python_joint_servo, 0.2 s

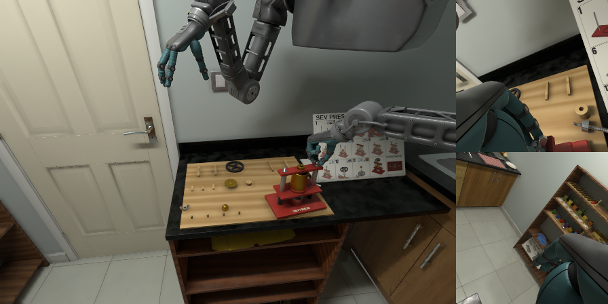R joints 10 11 -9 144 7 -115 16, 412 -205 1342, 0 0 -100, 100 0 0, 96, tips 15 -12 123, 21 106 124, 4 106 125, -13 107 122. L joints 5 50 -87 133 11 -47 -7, 63 30 1058, 0 1 -100, 4 100 1, 8, tips 17 -34 124, 23 -57 125, 6 -57 125, -10 -43 56. Torso joints 685. Base. Camera 669 349 1465, -49 -70 -51, -81 58 -2
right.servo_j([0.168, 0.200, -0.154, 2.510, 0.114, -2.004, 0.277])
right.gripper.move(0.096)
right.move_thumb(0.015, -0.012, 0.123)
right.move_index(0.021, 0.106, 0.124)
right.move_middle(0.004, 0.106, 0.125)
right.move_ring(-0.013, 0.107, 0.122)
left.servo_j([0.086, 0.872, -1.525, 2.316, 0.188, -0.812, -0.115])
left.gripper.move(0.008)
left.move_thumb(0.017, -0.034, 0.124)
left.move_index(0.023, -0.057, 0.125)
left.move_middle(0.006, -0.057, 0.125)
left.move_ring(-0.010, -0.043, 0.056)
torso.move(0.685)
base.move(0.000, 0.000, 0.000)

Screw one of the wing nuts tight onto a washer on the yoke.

right.servo_j([0.167, 0.200, -0.153, 2.511, 0.115, -2.004, 0.277])
left.servo_j([0.409, 0.791, -1.702, 2.262, 0.668, -0.884, -0.600])
left.gripper.move(0.000)
left.move_thumb(0.017, -0.056, 0.116)
left.move_index(0.021, -0.044, 0.120)
left.move_middle(0.005, -0.048, 0.121)
left.move_ring(-0.010, -0.043, 0.055)
